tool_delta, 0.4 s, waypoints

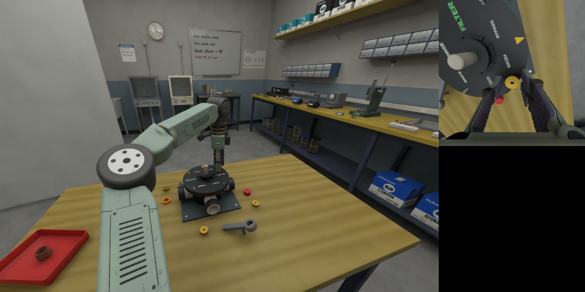R -3 354 565, 0 100 0, 6 0 100, 35. Base. Camera 469, 0 43 90, 100 0 0

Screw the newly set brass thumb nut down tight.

R500500500500500511479 B500500500
